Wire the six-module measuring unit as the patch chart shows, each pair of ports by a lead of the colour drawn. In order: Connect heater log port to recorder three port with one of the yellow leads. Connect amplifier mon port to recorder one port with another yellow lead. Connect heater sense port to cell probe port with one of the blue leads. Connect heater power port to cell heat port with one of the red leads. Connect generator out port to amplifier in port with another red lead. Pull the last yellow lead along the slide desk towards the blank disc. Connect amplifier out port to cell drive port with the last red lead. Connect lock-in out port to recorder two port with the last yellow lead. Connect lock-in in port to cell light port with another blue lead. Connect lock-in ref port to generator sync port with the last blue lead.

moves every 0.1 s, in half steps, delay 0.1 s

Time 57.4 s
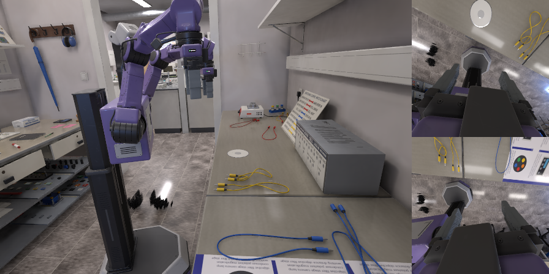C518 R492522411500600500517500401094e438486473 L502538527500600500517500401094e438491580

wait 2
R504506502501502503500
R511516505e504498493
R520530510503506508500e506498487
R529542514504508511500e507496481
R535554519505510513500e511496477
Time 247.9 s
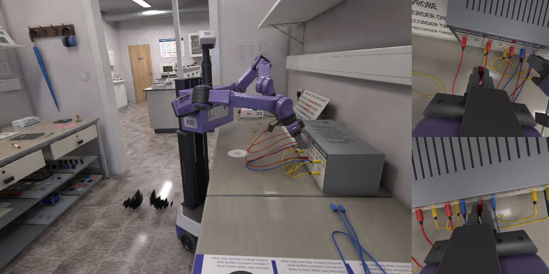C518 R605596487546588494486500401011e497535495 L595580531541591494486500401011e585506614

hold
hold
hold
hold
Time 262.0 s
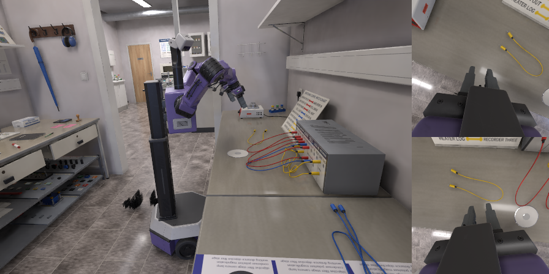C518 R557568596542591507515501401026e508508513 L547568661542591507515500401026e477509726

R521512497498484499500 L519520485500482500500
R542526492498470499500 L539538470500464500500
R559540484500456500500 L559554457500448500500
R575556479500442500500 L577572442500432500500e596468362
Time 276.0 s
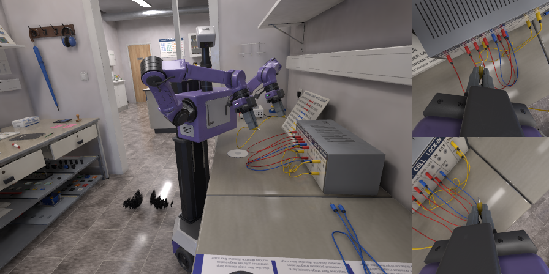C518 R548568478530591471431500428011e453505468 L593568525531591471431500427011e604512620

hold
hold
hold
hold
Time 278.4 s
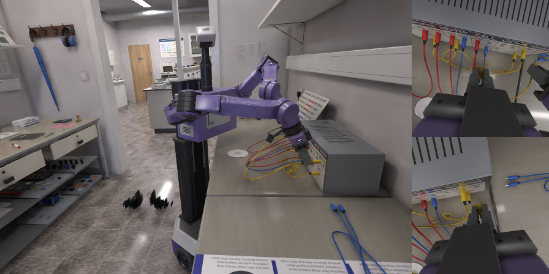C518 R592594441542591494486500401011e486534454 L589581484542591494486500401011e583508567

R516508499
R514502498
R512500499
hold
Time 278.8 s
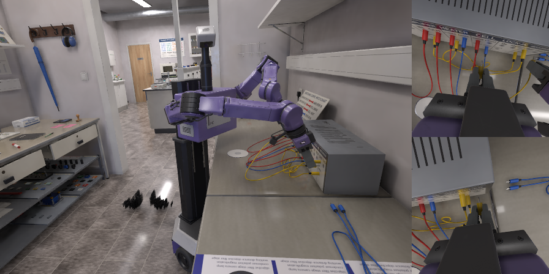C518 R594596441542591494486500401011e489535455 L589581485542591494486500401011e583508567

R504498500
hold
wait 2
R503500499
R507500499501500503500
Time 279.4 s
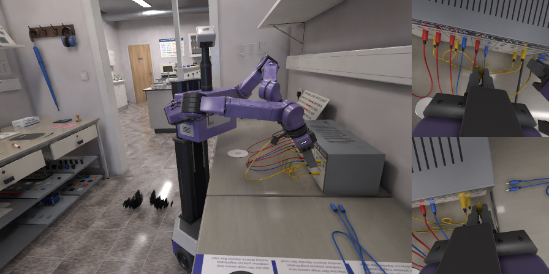C518 R595595441542591494486500401011e490535455 L589581485542591494486500401011e583508567

R510500498
R512500499
R513500500
R512498499
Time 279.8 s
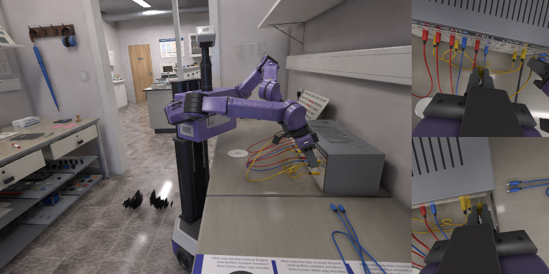C518 R597596440541591495486500401011e492536456 L589581485542591494486500401011e583508567

R512498499
R512498499
hold
hold
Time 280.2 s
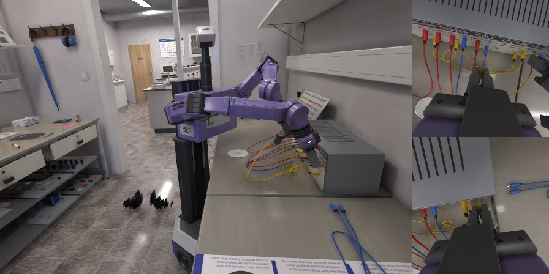C518 R598595440540591495486500401011e494536457 L589580485542591494486500401011e583508567

hold
hold
hold
R510498498
R517500497
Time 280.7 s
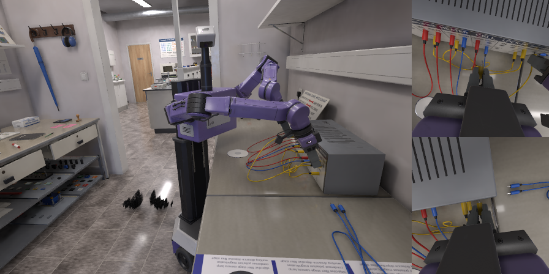C518 R599595440540591495486500401011e495536457 L589580485542591494486500401011e583508567

R521500497
R524500496
R527500495
R527500495
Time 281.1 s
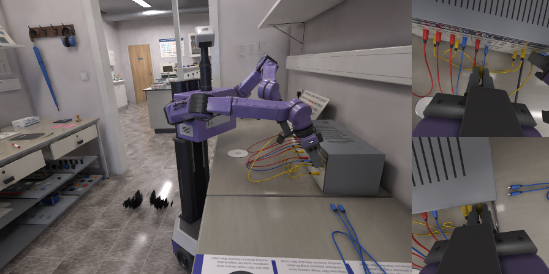C518 R600595440539592495486500401011e497537458 L588580485542591494486500401011e583508567

hold
R521498497
L507502499
hold
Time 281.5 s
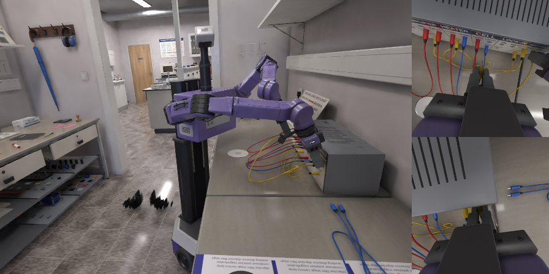C518 R601596440538592495486500401011e499538459 L588580485542591494486500401011e583508567

R513498500
R506498501
R500498500
R496498500 L503502499
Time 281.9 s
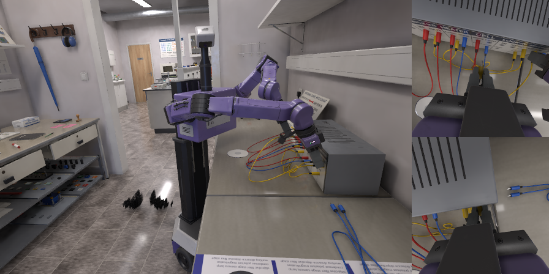C518 R601596440539592494486500401011e498537459 L589580485542591494486500401011e583508567

R495498502
hold
hold
R496498500
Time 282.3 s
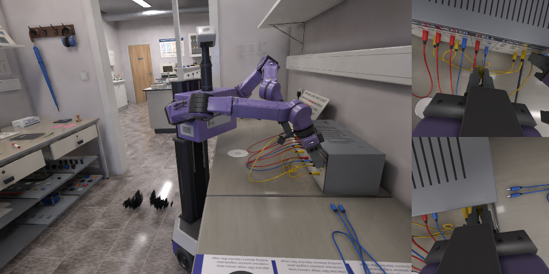C518 R601596440541591494486500401011e496537458 L589581484542591494486500401011e583508567

R496498500500500500500
hold
hold
R496498500
R497498501500500500512
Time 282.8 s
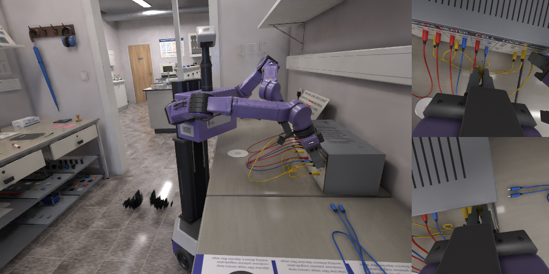C518 R601596440541591494486500401011e496537458 L589581484542591494486500401011e583508567

hold
hold
hold
R500498500 L503502495
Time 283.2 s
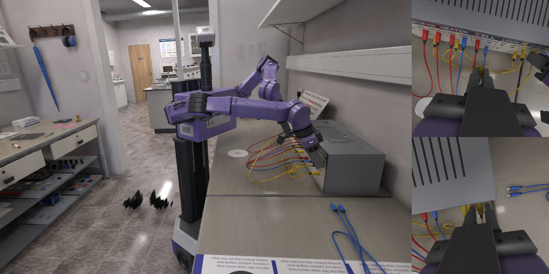C518 R600595440541591494486500401023e495536458 L588580484542591494486500401011e583508567

R497492501 L504506482
R490480502e489496495 L509516464e498530468
R482468500 L513526442e494546453
R468454498500500500503 L517542433
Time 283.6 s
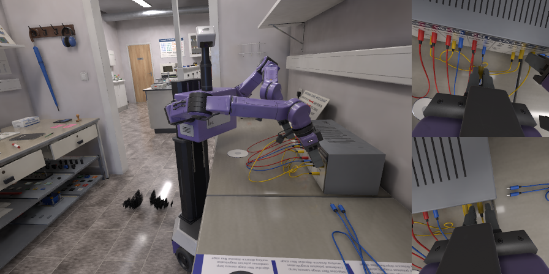C518 R599593440541591494486500401023e494536457 L590583480541591495486500401011e582512562

R451442491 L518558431
R430432484 L517574446
R410428474 L515586465
R396430467500500500500e399478479 L513588482e508552475
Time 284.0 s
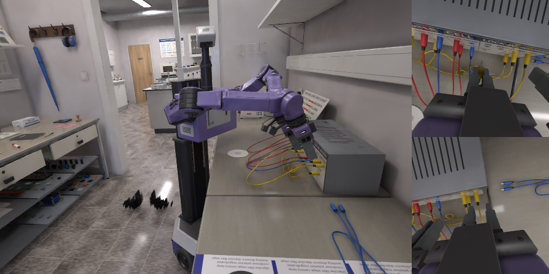C518 R591584438541591494486500401026e487532456 L593592470541591495486501401011e580520555

R386434460e391488482 L512584493
R389440459e395496487 L513568495499500502500
R399448461500500500500 L514548498
R418458471 L516530499
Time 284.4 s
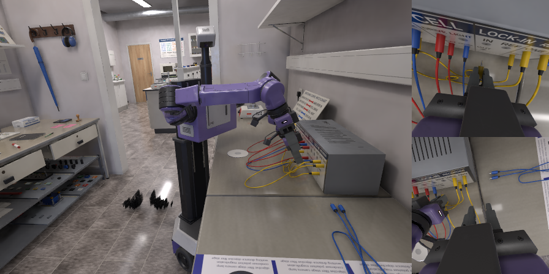C518 R573573432542591494486500401026e470529452 L595605469541591494486500401011e581528551

R439470479 L516516499
R462482486 L516506499
R481492493 L514502498
L512500499
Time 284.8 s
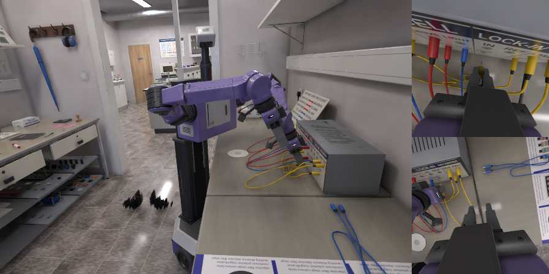C518 R563568428542590494486500401026e459529452 L598608468541591494486500401011e583531551

L507500499
hold
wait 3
L506498501
L513498500
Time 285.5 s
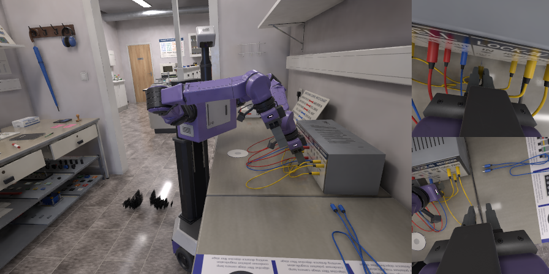C518 R563568428542591494486500401026e459529452 L599608468541591494486500401011e583531551

L518498500498500499500
L516500499
L514500498
L514500498
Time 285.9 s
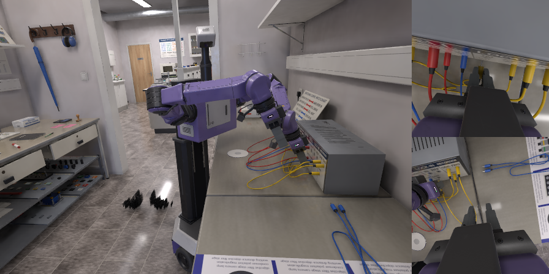C518 R563568428542591494486500401026e459529452 L601608468541591494486500401011e584531551

L512500497
L512500497
L510500498
hold
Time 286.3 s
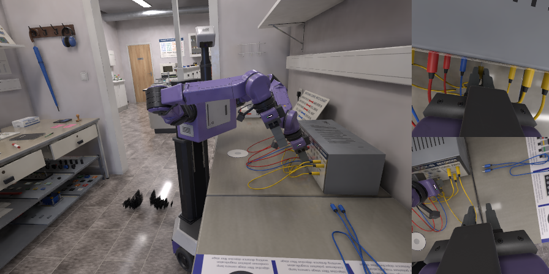C518 R562568428542591494486500401026e459529452 L602608468541591494486500401011e584532551

hold
L514500498
L521500497
L527500495
L527500495
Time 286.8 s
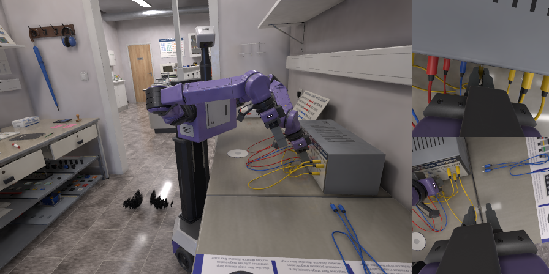C518 R562568428542591494486500401026e459529452 L603608468540591494486500401011e584533551

L529500494
L531500495500500496500
hold
hold
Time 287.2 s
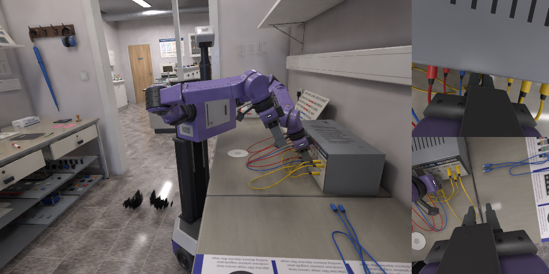C518 R562568428542591494486500401026e459529452 L605608468540592494486500401011e585533551

hold
hold
L515500496
L510500498
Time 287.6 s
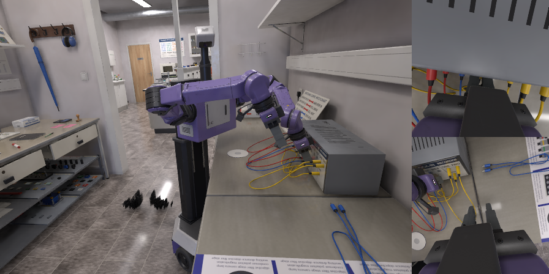C518 R562568428542591494486500401026e459529452 L605608468540592495486500401011e585534551

L503500499
L498500499
L497500501
hold
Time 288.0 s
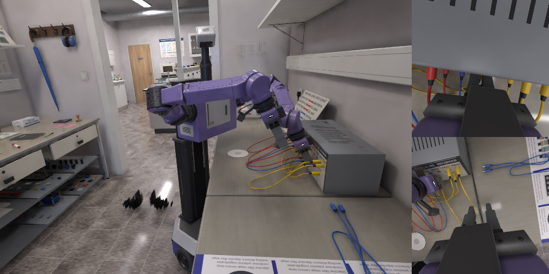C518 R563568428542591494486500401026e459529452 L605608468541591494486500401011e584533551

hold
hold
L500500500
L500500500500500500512
hold
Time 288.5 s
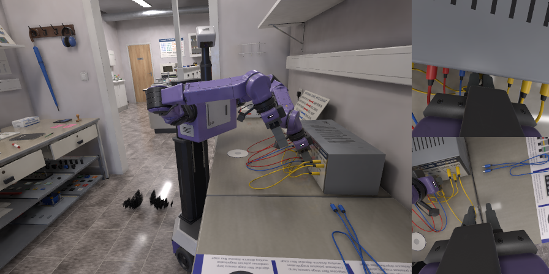C518 R563568428542591494486500401026e459529452 L605608468542591494486500401011e584532551

hold
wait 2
L497494501
L493484501
L485466504e499482506
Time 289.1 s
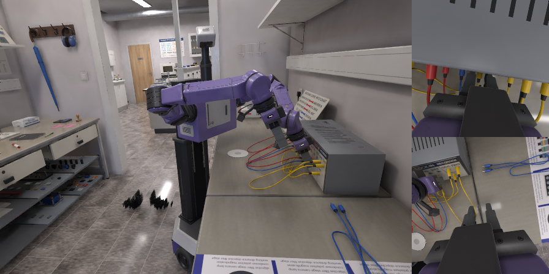C518 R563568428542591494486500401026e459529452 L605608467542591494486500401023e584532551

L476446504e497472512
L467424508e494458517
L459408516500502500503e490444524
R499498502 L459402533500508500500e501428543
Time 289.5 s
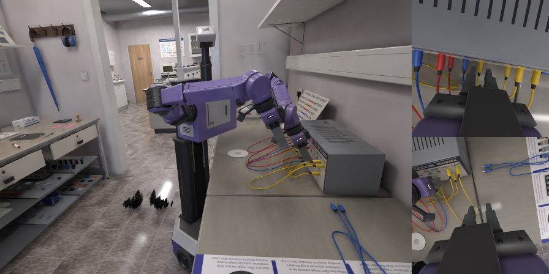C518 R563568428542591494486500401026e459529452 L601600468542591494486500401023e583528552

R498498508500502500500 L464408556500516500500e515420565
R493498523500508500500 L475420588500526500500e537416596
R490500544500514500500 L486434616502534501500e552420626
R483498572500524500500 L492444639502542501500e565434650
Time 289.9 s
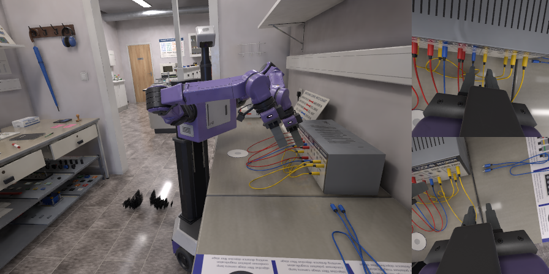C518 R562568429542591493484500401026e458528452 L595585476541590490478499402026e585515562

R475498597500534500500 L496450649502546501500e568452667
R468498620500542500500 L495454656502548501500e565474677
R461500634500546500500 L496456654502548501500e559496680
R460500641500548500500 L495460642502544501500e548514670
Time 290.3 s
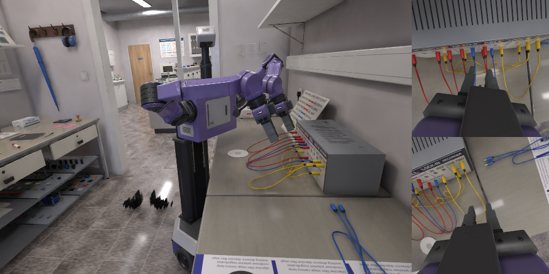C518 R559568443540591486468500405026e453525454 L594576499538590480455499411026e596506588

R460500641502550501500 L497464625502538501500e537528652
R464500629502546501500 L497474597503530499500e523532616
R468500611502540501500 L498482568503520499500
R475502583502530501500 L499490538503512499500
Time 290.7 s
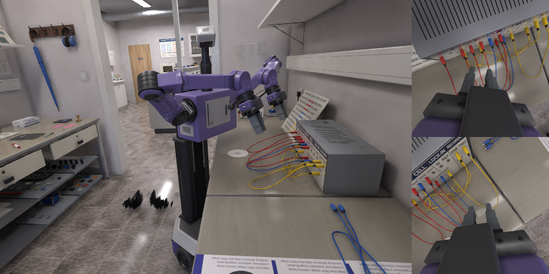C518 R552568466535590475443500418026e451515460 L593569521532590472435499424026e603509615

R482500556502520501500
R490502530e508484511 L500500504
R496500513502504501500
hold
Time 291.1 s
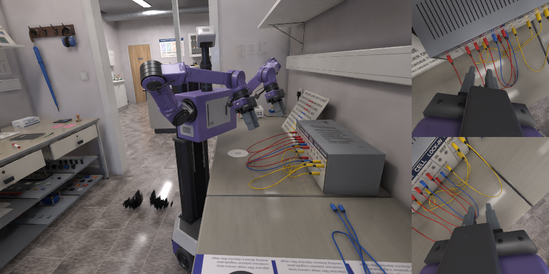C518 R548568478531590471431500427026e453508465 L593568526531590471431500428026e603511621

hold
R500500500
hold
B500500502
B499500506
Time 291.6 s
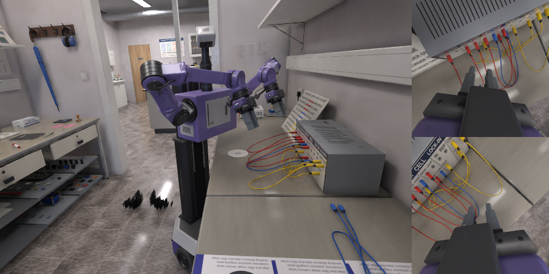C518 R548568478531591471431500427026e453508465 L593568526531590471431500427026e603511621

B497500513
B495500520
B493500528
B491500534
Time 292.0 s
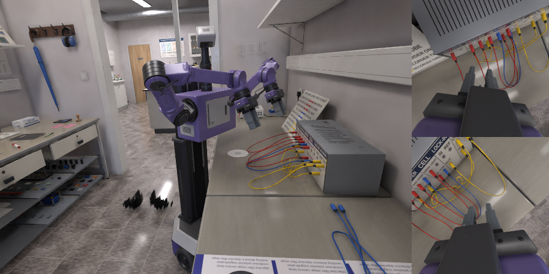C518 R552568482532591473435501424026e457508464 L594568532533590473435500424026e600511627

B490500541
R501500503 L501498503 B489500547
B487499553
B485499558
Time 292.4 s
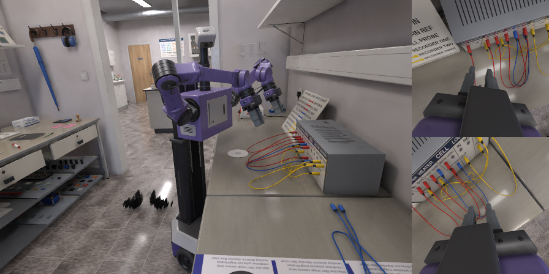C518 R559568491535591477443500418026e465508464 L595568545535590476443500418026e593511638

B484499564
R499498502 B483499569
B482499574
B481499578
